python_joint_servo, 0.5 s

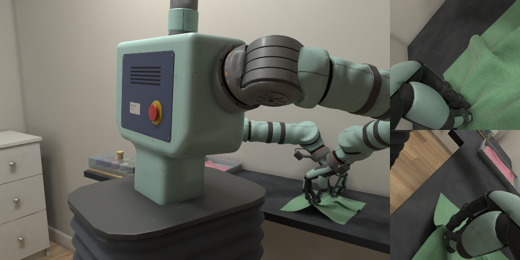R joints 71 47 -88 95 122 -47 -46, 412 -70 42, 0 0 -100, -22 98 0, 0, tips 14 41 101, 18 51 104, 4 32 102. L joints 58 9 -40 46 85 -66 -28, 564 -29 16, 0 -1 -100, -30 95 -1, 0, tips 13 -28 105, 18 -37 104, 3 -37 104. Torso joints 284. Base. Camera -410 -678 429, 56 81 -18, 82 -57 -2
right.servo_j([1.235, 0.828, -1.540, 1.660, 2.125, -0.818, -0.807])
right.gripper.move(0.000)
right.move_thumb(0.014, 0.041, 0.101)
right.move_index(0.018, 0.051, 0.104)
right.move_middle(0.004, 0.032, 0.102)
left.servo_j([1.019, 0.154, -0.691, 0.810, 1.488, -1.156, -0.494])
left.gripper.move(0.000)
left.move_thumb(0.013, -0.028, 0.105)
left.move_index(0.018, -0.037, 0.104)
left.move_middle(0.003, -0.037, 0.104)
torso.move(0.284)
base.move(0.000, 0.000, 0.000)

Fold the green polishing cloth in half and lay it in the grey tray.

right.servo_j([1.269, 0.856, -1.532, 1.703, 2.137, -0.836, -0.768])
right.move_thumb(0.015, 0.044, 0.099)
right.move_index(0.017, 0.044, 0.102)
right.move_middle(0.004, 0.033, 0.102)
left.servo_j([1.026, 0.210, -0.694, 0.952, 1.491, -1.233, -0.364])
left.move_thumb(0.015, -0.047, 0.098)
left.move_index(0.016, -0.027, 0.099)
left.move_middle(0.004, -0.033, 0.102)
